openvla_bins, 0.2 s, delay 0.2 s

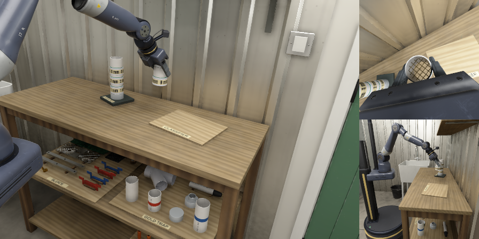R -72 -198 1119, 32 53 79, 76 35 -55, 55. Base. Camera 490, 7 -91 -42

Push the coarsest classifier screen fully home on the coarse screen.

103 101 137 131 114 124 105 128 128 128
